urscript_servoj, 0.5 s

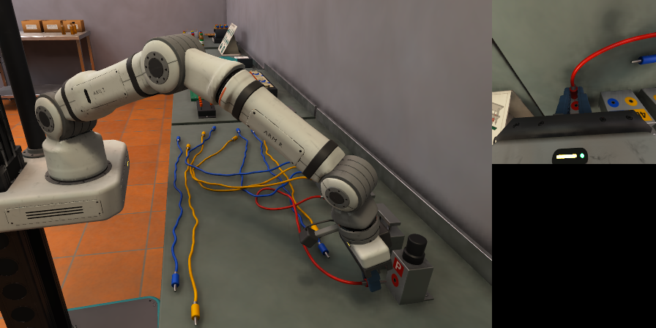R joints 44 62 58 17 47 -51, 645 -499 895, 33 -2 -94, 7 100 0, 13. Torso joints 527. Base. Camera 303 -938 1377, 20 88 -44, 98 -22 1
servoj([0.7701, 1.0736, 1.0106, 0.3024, 0.8176, -0.8854])
rq_move(225)
set_torso([0.527])
set_base([0.000, 0.000, 0.0000])

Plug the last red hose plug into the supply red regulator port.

servoj([0.7661, 1.0835, 0.9914, 0.2993, 0.8234, -0.8770])
rq_move(255)
set_base([0.000, 0.000, -0.0001])
